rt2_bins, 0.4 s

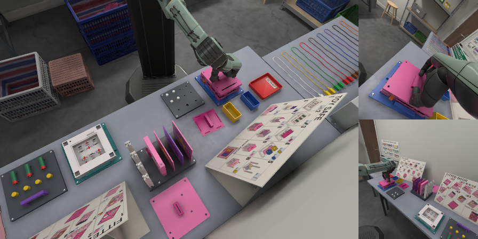R 439 301 62, 0 1 -100, -46 89 1, 23, tips 22 27 129, 22 84 131, 8 54 76, -13 52 67. Base. Camera 988 53 770, -45 5 -89, 9 100 1

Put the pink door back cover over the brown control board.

0 127 128 126 126 132 128 239 128 128 128 128 128 128 128 128 128 128 128 128 128 128 128
